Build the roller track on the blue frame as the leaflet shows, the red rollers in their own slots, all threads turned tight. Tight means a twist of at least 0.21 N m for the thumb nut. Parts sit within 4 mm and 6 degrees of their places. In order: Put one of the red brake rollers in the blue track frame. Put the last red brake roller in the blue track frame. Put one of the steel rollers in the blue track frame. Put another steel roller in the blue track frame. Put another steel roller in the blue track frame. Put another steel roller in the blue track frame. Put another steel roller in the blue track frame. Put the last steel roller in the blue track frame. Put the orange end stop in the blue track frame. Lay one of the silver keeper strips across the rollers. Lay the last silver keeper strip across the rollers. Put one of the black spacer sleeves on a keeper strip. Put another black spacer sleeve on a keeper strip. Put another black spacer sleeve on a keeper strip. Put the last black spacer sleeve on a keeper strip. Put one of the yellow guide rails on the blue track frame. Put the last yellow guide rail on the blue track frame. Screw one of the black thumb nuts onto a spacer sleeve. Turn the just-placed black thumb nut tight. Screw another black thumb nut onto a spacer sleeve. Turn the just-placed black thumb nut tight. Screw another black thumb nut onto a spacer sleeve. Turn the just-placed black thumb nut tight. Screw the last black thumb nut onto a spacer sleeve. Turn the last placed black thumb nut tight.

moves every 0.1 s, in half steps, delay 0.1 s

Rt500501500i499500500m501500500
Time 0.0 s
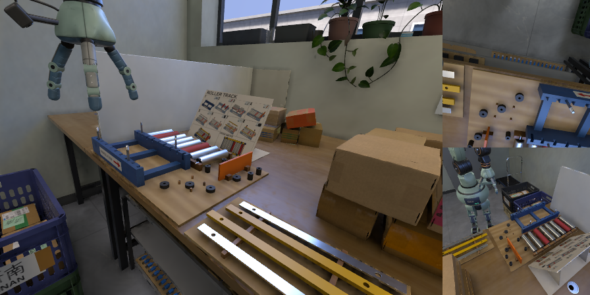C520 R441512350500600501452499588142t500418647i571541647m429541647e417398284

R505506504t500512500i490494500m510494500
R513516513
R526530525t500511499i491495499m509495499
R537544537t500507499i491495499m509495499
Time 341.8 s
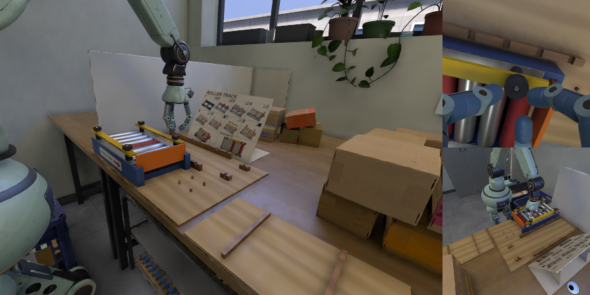C520 R461543436500600500552500415029t500477646i517512644m483517645e421423382

R502444501t500498500i504501501m496497501
R500464500i503501501
R500482500
hold
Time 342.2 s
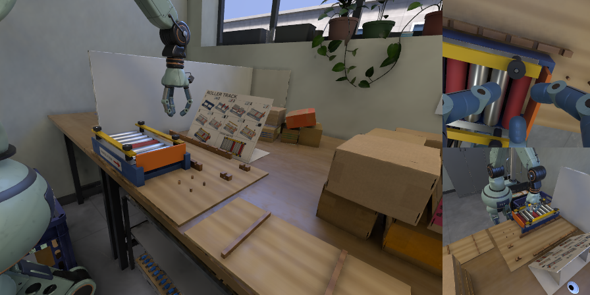C520 R461532436500600500552500415034t500474646i521513646m479514646e419420379

hold
Rm499499500
Ri501500500
Rm499500500
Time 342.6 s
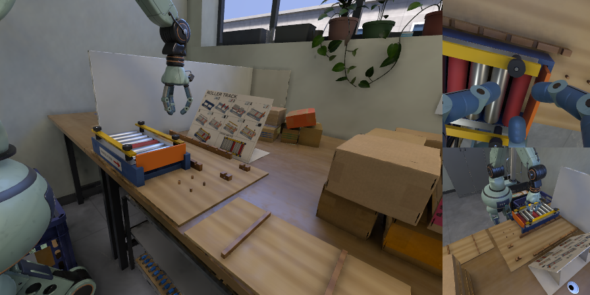C520 R461532436499600500552500415035t500474646i522513646m478513646e419420379

hold
hold
hold
hold
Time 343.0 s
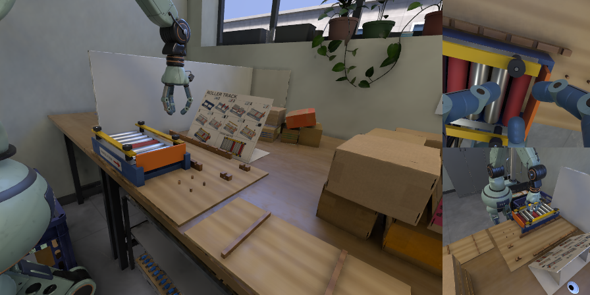C520 R461532436499600500552500415036t500474646i522513646m477513646e419420379

done
